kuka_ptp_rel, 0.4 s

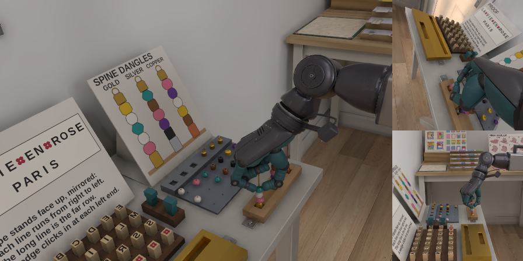R joints -21 92 75 26 -67 -44, 594 309 848, -6 0 -100, 47 88 -3, 0, tips 18 36 104, 19 60 104, 7 33 71, -8 29 66, -17 31 58. Torso joints 528. Base. Camera 186 635 1300, 76 -39 -51, -51 -85 -11

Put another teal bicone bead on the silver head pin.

PTP_REL {A1 -0.03, A2 1.04, A3 1.0, A4 -0.20, A5 -0.92, A6 0.52}
GRIP(6.0)
SET_thumb({thumb_x -0.5, thumb_y -8.2, thumb_z 0.8})
SET_index({index_x -1.7, index_y 8.4, index_z 1.2})
SET_middle({middle_x 0.0, middle_y 1.0, middle_z 7.7})
SET_ring({ring_x 0.4, ring_y -0.1, ring_z 3.9})
SET_little({little_x -1.3, little_y -0.1, little_z 3.5})
